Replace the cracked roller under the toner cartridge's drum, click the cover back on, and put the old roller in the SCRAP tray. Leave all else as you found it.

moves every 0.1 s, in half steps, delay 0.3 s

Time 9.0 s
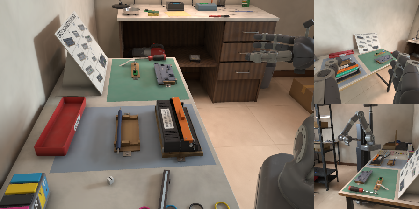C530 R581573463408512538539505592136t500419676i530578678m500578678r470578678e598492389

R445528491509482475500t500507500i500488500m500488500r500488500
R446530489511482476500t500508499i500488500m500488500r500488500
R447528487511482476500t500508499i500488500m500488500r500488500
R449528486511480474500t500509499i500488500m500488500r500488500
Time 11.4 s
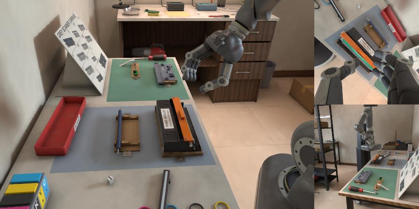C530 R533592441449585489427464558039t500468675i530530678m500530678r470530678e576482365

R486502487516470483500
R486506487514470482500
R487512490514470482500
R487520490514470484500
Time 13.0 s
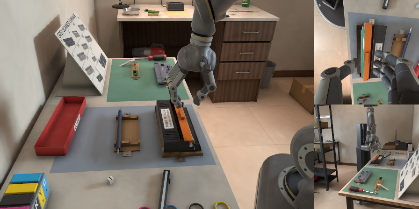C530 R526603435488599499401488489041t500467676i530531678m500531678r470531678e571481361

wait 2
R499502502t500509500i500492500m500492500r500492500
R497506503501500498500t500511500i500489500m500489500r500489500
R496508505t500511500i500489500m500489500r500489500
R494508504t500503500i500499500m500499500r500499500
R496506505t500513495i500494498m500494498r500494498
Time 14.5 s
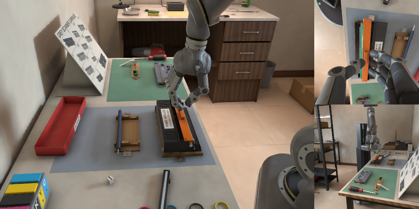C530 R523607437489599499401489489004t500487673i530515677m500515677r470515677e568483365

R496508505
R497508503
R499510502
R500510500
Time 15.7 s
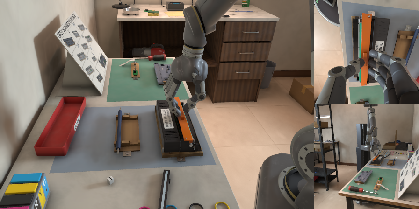C530 R522613438489599499401489488010t500482676i530516678m500516678r470516678e565484369

R500518500
R498514499
hold
Ri500496500m500496500r500496500
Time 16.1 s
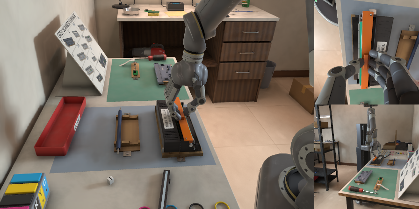C530 R522617438489599499401489489011t500481676i530516678m500516678r470516678e564485371

Ri500495500m500495500r500495500
Ri500495500m500495500r500495500
Ri500495500m500500499r500499500
Ri500494500m500501500
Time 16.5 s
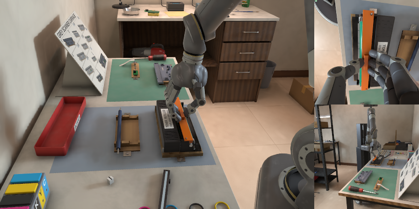C530 R522618438489599499401489489009t500481676i530513678m500514678r470513678e564485371

Rt500507497i500496498m500496498r500496498
Rt500519492i500490495m500488496r500489496
R500506500501500498500t500530484i500484492m500483493r500483493
Rt500533482i500482491m500482492r500482491
Rt500532483
hold
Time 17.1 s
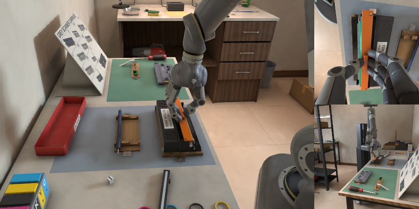C530 R522617438489599499401489489008t500481676i530512679m500512678r470512678e564485371

hold
R500498500
R500490500
R500480500
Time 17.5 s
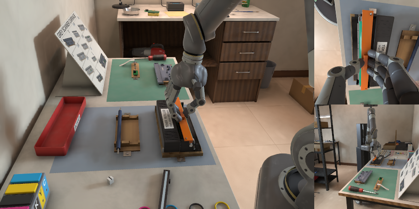C530 R522617438489599499401489488007t500482675i530512678m500512678r470512678e564485371

R500468500
R496468498
R487472494t500528485m500480491r500482492
R470482484502500501500
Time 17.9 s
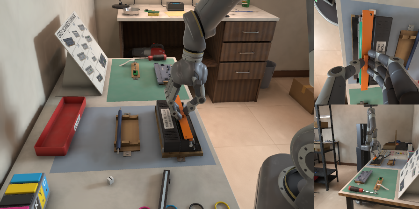C530 R522615438489599499401489489005t500484674i530510678m500513678r470511678e564485370

R452496474504500500500
R447506472504500500500
R452514474504500500500
R471524482
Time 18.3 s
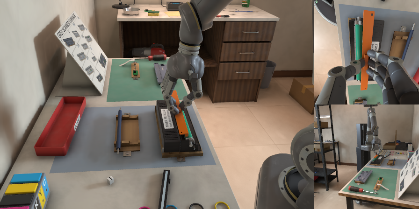C530 R516610435490599501401490489005t500484674i530510678m500512678r470511678e565483366

R488530492
R497526501
R502518501
R502508501
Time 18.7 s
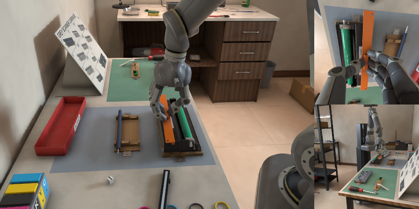C530 R509615431490599503401490488005t500484674i530510678m500512678r470511678e561484367

hold
R500504500
hold
Rt500522490i500487495m500484494r500487495
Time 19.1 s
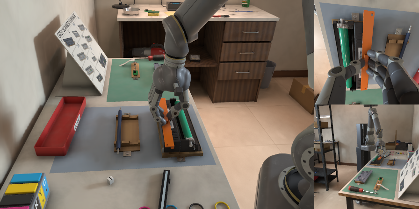C530 R509617431490599503401490488005t500484674i530510678m500513678r470511678e561485368

R501504498500500500500t500508497i500496498m500495498r500495498
Rt500499500i500501500m500501500r500501500
Rt500498500i500502500m500502500r500502500
R500504500t500498500i500502500m500502500r500502500
Rr500502500
R500502500t500497500i500504500m500503500r500504500
R500492500t500493501i500511501m500507500r500510501
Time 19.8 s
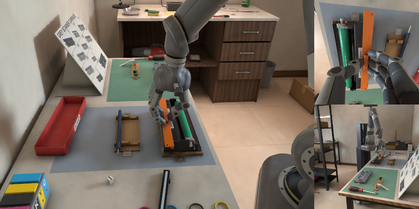C530 R509617431489599503401490488010t500481675i530512678m500515678r470512678e561485368

R504480502t500491501i500513501
R514468504498500504500t500495501i500507500r500505500
R527466508498500510500t500500501
R550480516494500517500i500499500
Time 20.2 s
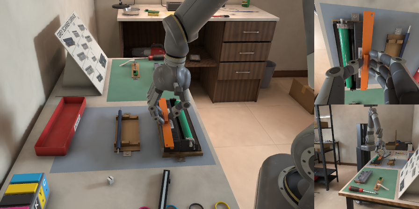C530 R509615431490599503401490488021t500476675i530521678m500520678r470520678e562484367

R566498523492500523500t500502500
R566514525491498525500
R555526520492498523500
R534528513497500516500
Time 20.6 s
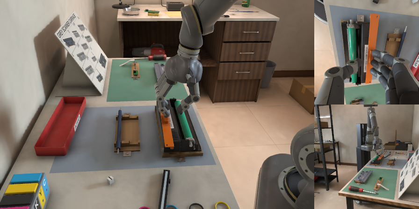C530 R519611434478598500403478489023t500475676i530523678m500522678r470522678e569482365

R518522508500500511500
R507512503
hold
hold
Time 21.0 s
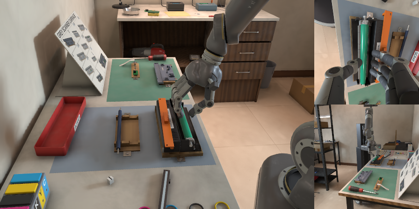C530 R527616437465594496407465489023t500476676i530522678m500522678r470522678e572484371

hold
hold
hold
hold
R499508502
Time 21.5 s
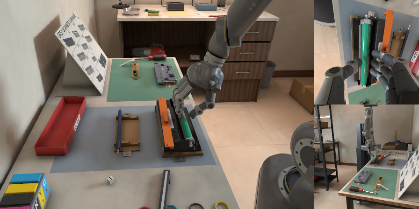C530 R527616438465594496407465489023t500476676i530522678m500522678r470522678e572484371

R498518504
R496526505497500501500
R496528505
R498526504
R502520501
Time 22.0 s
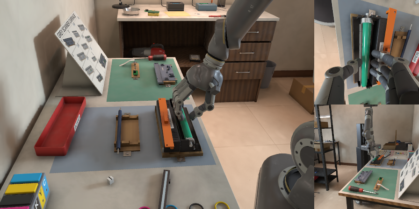C530 R527619438465593496407465489023t500476676i530522678m500522678r470522678e571484373

R500516500
R500516500
hold
Rt500505500r500500501
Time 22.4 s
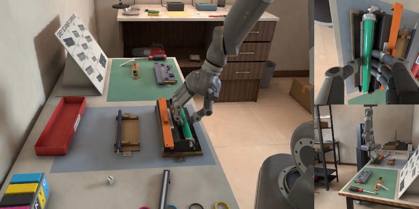C530 R526624439464593495407464489024t500476676i530523678m500523678r470523678e569487378

Rr500500501
Rt500502500r500499500
Rt500506497i500495498m500494498r500495498
Rt500517492i500489496m500488496r500489496
